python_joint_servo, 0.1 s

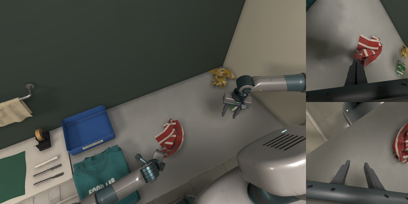R joints 81 72 -94 130 -101 81 -81, 438 -367 211, 1 1 -100, 65 76 1, 49. L joints 38 46 -82 138 -163 67 -50, 422 73 107, 43 -45 -79, 47 -63 62, 2. Torso joints 860. Base. Camera 73 249 1119, 56 -23 -79, -42 -91 -4
right.servo_j([1.409, 1.251, -1.649, 2.262, -1.764, 1.417, -1.407])
right.gripper.move(0.049)
left.servo_j([0.656, 0.803, -1.427, 2.413, -2.842, 1.166, -0.877])
left.gripper.move(0.002)
torso.move(0.860)
base.move(0.000, 0.000, 0.000)

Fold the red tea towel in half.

right.servo_j([1.408, 1.244, -1.649, 2.272, -1.767, 1.420, -1.391])
left.servo_j([0.401, 0.817, -1.209, 2.411, -2.887, 1.140, -1.019])
left.gripper.move(0.000)
